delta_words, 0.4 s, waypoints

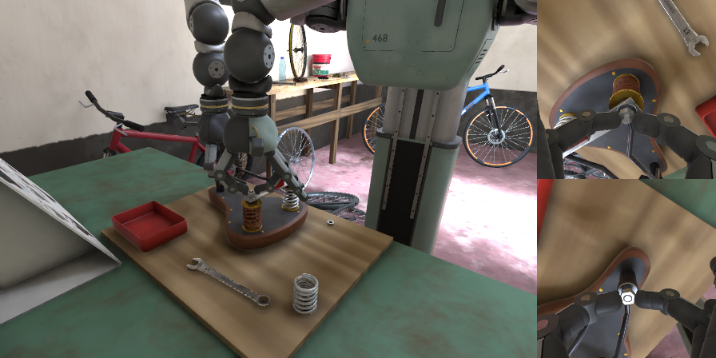R -117 278 666, -1 100 -1, 16 1 99, 10, tips 0 -13 129, 23 84 142, 0 15 130, -23 86 140. L -31 249 506, -1 100 1, -100 -1 -9, 8, tips 0 14 128, 23 -92 138, 0 -12 130, -23 -93 137. Base. Camera 368, 0 40 92, 100 0 0

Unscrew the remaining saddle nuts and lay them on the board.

R right 0 tipaway 0 open 12t500492500i500508495m500506500r500507496 L down 1 tipaway 0 open 12t500507500i500496497m500491500r500497498 B500500500
